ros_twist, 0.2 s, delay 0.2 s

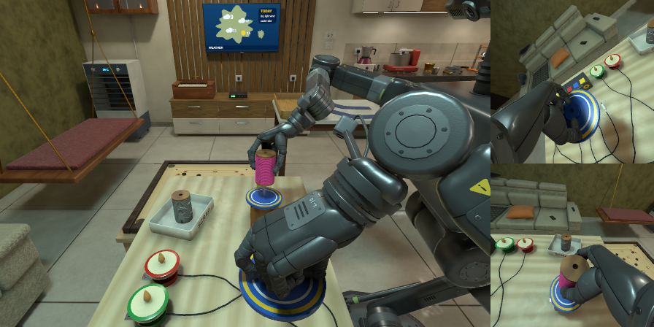R 461 -43 194, 13 48 -87, 97 -26 0, 47, tips 17 16 125, 24 77 125, 6 80 125, -10 42 56, -22 42 51. L 410 358 256, 0 -1 -100, -98 -20 0, 18, tips 16 -24 107, 17 -69 108, 6 -45 62, -10 -43 56, -22 -42 51. Base. Camera 422 574 537, 13 -87 -47, -99 -15 0

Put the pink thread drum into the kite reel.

right_twist: {linear: {x: 0.002, y: 0.000, z: -0.029}, angular: {x: 0.00, y: 0.00, z: 0.00}}
right_gripper: {position: 0.033}
right_thumb: {thumb_x: -0.002, thumb_y: -0.059, thumb_z: 0.012}
right_index: {index_x: 0.006, index_y: 0.024, index_z: 0.007}
right_middle: {middle_x: 0.000, middle_y: 0.036, middle_z: 0.011}
right_ring: {ring_x: 0.000, ring_y: 0.000, ring_z: 0.000}
right_little: {little_x: 0.000, little_y: 0.000, little_z: 0.000}
left_twist: {linear: {x: 0.000, y: 0.000, z: 0.000}, angular: {x: 0.00, y: 0.00, z: 0.00}}
left_gripper: {position: 0.003}
left_thumb: {thumb_x: 0.000, thumb_y: 0.000, thumb_z: 0.000}
left_index: {index_x: 0.000, index_y: 0.000, index_z: 0.000}
left_middle: {middle_x: 0.000, middle_y: 0.000, middle_z: 0.000}
left_ring: {ring_x: 0.000, ring_y: 0.000, ring_z: 0.000}
left_little: {little_x: 0.000, little_y: 0.000, little_z: 0.000}
cmd_vel: {linear: {x: 0.000, y: 0.000}, angular: {z: 0.00}}
